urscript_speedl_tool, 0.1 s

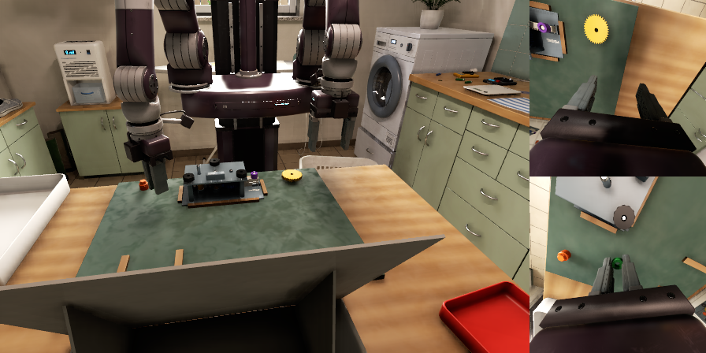R -237 364 600, 2 100 1, 71 0 -70, 19. L 153 297 681, -2 100 0, 99 2 16, 70. Base. Camera 444, 0 49 87, 100 -1 0

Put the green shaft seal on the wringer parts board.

speedl(in_tool([-0.110, 0.021, 0.139, 0.00, 0.02, 1.13]), a=5) # right
rq_move(214) # right
speedl(in_tool([0.000, 0.000, 0.000, 0.00, 0.00, 0.00]), a=5) # left
rq_move(65) # left
set_base([0.000, 0.000, 0.00])
